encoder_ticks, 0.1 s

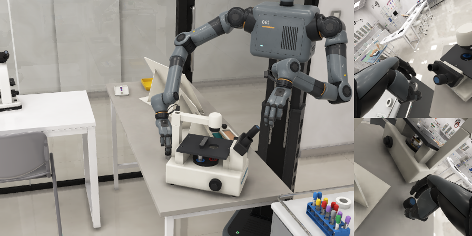R joints 16 63 -48 81 97 -27 -47, 502 -375 57, 0 1 -100, 76 66 1, 40, tips 17 19 124, 26 75 125, 6 75 125, -13 40 66. L joints 19 21 -30 116 6 -89 40, 558 114 318, 0 -1 -100, -100 1 0, 43, tips 17 -17 124, 26 -77 125, 6 -76 125, -13 -40 67. Torso joints 883. Base. Camera 2276 550 1059, -82 -41 -39, -45 89 2
2231,2760,1501,2973,3151,1741,1510,40,17,19,124,26,75,125,6,75,125,-13,40,66,2260,2287,1705,3364,2115,1034,2506,43,17,-17,124,26,-77,125,6,-76,125,-13,-40,67,883,0,0,2048

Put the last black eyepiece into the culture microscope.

2231,2739,1504,2946,3157,1740,1487,33,17,23,123,26,72,125,6,72,124,-13,40,67,2260,2287,1705,3364,2115,1033,2506,42,17,-17,124,26,-77,125,6,-76,125,-13,-40,67,883,0,0,2048
